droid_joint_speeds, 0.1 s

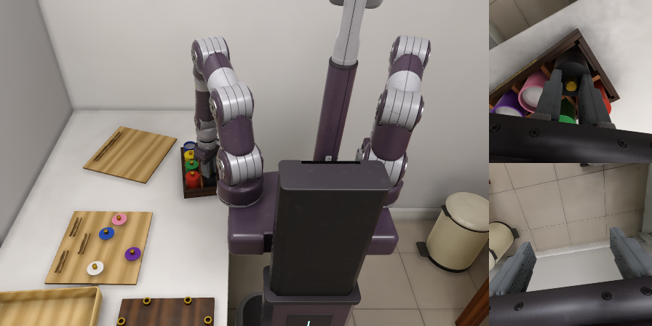R joints 19 8 43 115 0 13 -19, 310 -274 112, 0 0 -100, 0 100 0, 94. L joints 22 20 36 114 -2 10 33, 323 298 86, -1 0 -100, -81 59 1, 24. Torso joints 721. Base. Camera -732 190 1072, 74 -1 -67, -1 -100 1

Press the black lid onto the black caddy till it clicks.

[0.00, 0.00, 0.00, 0.00, 0.00, 0.00, 0.00, 0.00, 0.00, 0.00, 0.00, 0.00, 0.00, 0.00, 0.00, 0.75, 0.000, 0.000, 0.000, 0.00]
